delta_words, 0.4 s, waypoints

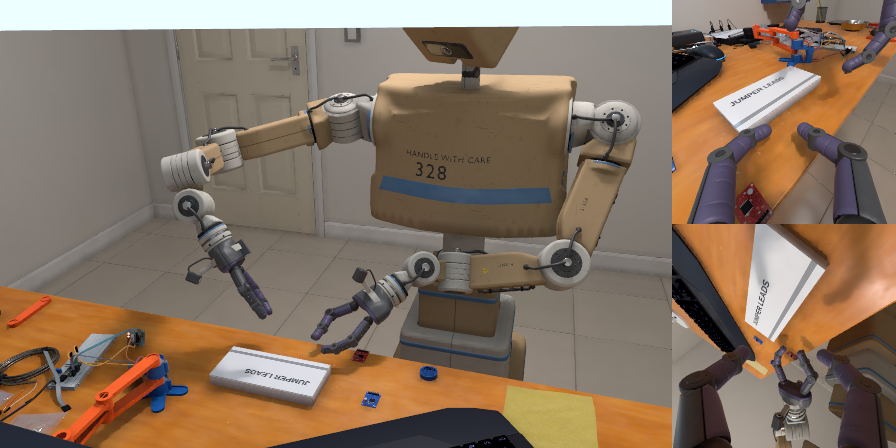R -156 570 930, 54 75 -38, -3 46 89, 78, tips 0 -48 146, 0 47 147. L -46 636 920, -82 42 -38, -42 -1 91, 29, tips 0 23 146, 0 -22 147. Camera 672, -1 40 92, 100 4 0

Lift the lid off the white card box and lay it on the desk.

R right 30 down 20 near 50 tipaway 16 cw 9 tipright 2 open 1t500500500i500500500 L down 2 tipaway 0 open 1t500500500i500499500
